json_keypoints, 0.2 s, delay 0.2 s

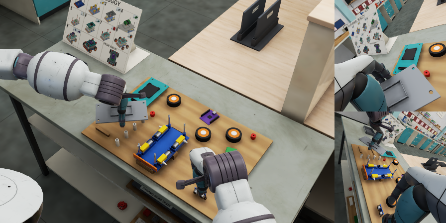R 633 -251 987, 0 1 -100, 71 71 1, 13, tips 22 34 153, 23 82 155, 9 54 93. L 774 190 886, 0 2 -100, -70 -71 -1, 95, tips 22 -1 154, 33 -116 155, 9 -117 155. Base. Camera 111 -545 1905, 54 42 -72, 61 -79 0
{"right": {"points": [633.8, -252.6, 1106.7, 621.7, -262.9, 986.6, 645.2, -239.5, 986.8], "thumb": [21.5, 34.3, 153.1], "index": [22.9, 81.8, 154.8], "middle": [8.8, 53.9, 92.7]}, "left": {"points": [773.5, 188.2, 1005.8, 733.5, 149.6, 885.0, 814.0, 231.1, 886.7], "thumb": [22.2, -1.4, 154.0], "index": [33.2, -116.0, 154.9], "middle": [9.2, -116.7, 154.7]}, "base": [0.0, 0.0, 0.000]}

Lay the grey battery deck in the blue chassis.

{"right": {"points": [633.9, -252.1, 1106.7, 621.7, -262.6, 986.6, 645.3, -239.1, 986.8], "thumb": [21.7, 34.5, 153.1], "index": [22.7, 81.7, 154.7], "middle": [8.8, 54.0, 92.9]}, "left": {"points": [777.0, 153.3, 1012.3, 729.8, 139.5, 892.0, 825.0, 168.5, 892.5], "thumb": [23.0, -15.4, 154.9], "index": [32.3, -105.8, 155.8], "middle": [9.3, -110.9, 154.6]}, "base": [0.0, -0.1, 0.000]}
